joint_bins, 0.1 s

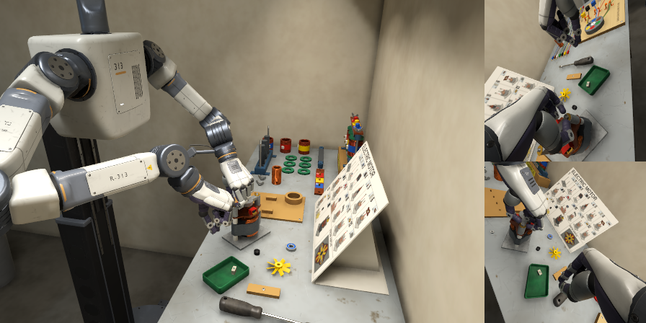R joints 34 64 -57 127 43 -57 32, 441 -201 178, -2 -1 -100, 86 50 -2, 0, tips 13 38 123, 19 48 125, 7 44 68, -10 41 61, -21 40 55. L joints 35 26 -66 114 25 -71 24, 440 -13 132, 5 6 -100, -68 74 1, 5, tips 18 -33 106, 18 -61 108, 7 -43 74, -10 -40 65, -21 -39 59. Torso joints 904. Base. Camera 668 -846 644, -22 89 -39, 97 24 -1

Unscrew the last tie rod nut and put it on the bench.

128 128 128 128 128 128 128 0 128 128 128 128 128 128 128 128 128 128 128 128 128 128 128 140 131 121 118 166 141 81 13 128 128 128 128 128 128 128 128 128 128 128 128 128 128 128 128 128 128 128
